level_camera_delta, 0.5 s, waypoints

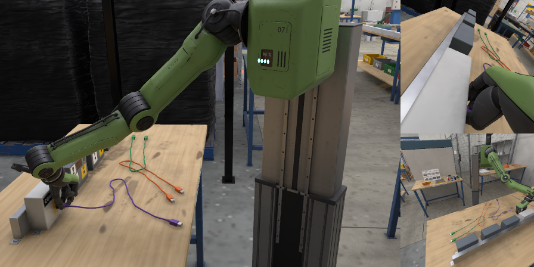R -435 595 1011, -12 99 4, 27 0 96, 8, tips 12 36 123, 24 59 126, 5 59 126, -10 41 57. Base. Camera 645, -1 35 94, 100 2 0

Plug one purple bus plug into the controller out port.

R493495497498500503492t506526489i497483493m500485493r500500500 B500500500
